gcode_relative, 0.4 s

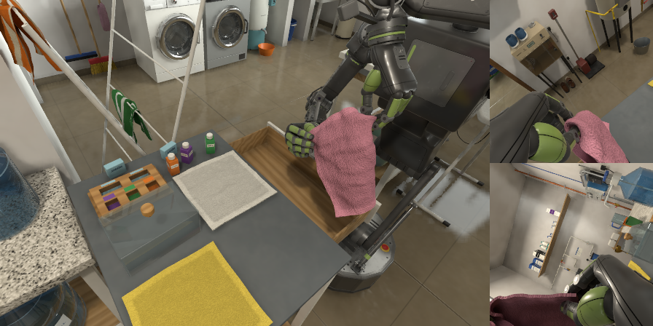R 521 -51 1090, 45 80 40, 86 -51 7, 0, tips 15 38 124, 22 50 126, 5 48 126, -12 46 122, -28 49 109. L 497 43 1195, 10 -11 -99, -15 -98 9, 0, tips 22 -53 118, 20 -68 125, 5 -42 122, -13 -50 121, -28 -52 109. Base. Camera 982 231 1495, -48 -53 -70, -78 62 6

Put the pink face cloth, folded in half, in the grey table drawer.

T1 G91 G1 X4.7 Y-4.7 Z4.5 A-9.5 B4.1 C2.8 S0.0
T2 G91 G1 X15.3 Y16.3 Z-10.1 A2.6 B0.0 C-12.7 S0.0
